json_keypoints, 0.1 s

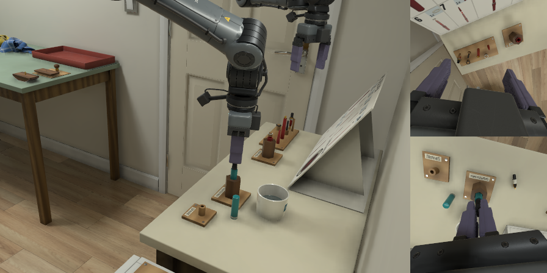R 371 -113 118, 0 0 -100, -80 60 0, 9. L 205 246 273, 0 0 -100, 0 -100 0, 94. Base. Camera 992 -581 518, -78 47 -41, 50 87 6
{"right": {"points": [370.4, -112.6, 237.8, 382.5, -121.6, 117.8, 358.9, -104.0, 117.7]}, "left": {"points": [204.8, 246.1, 392.7, 204.8, 189.1, 272.7, 204.8, 303.1, 272.7]}, "base": [0.0, 0.0, 0.000]}

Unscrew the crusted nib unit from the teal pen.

{"right": {"points": [370.3, -112.7, 237.7, 380.7, -114.6, 117.8, 360.7, -111.0, 117.7]}, "left": {"points": [204.8, 246.1, 392.8, 204.8, 189.1, 272.8, 204.9, 303.1, 272.8]}, "base": [-0.1, 0.1, 0.000]}
